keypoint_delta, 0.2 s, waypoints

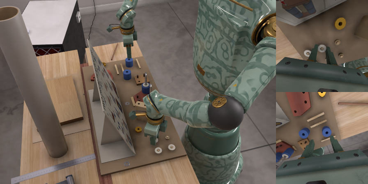R -72 845 1156, 1 100 1, -8 -1 100, 52. L 38 928 681, 0 100 -1, 36 1 93, 27. Base. Camera 959, -2 70 72, 100 3 0

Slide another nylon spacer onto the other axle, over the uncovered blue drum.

R500500500 L500487502490501475509501525 B500500500
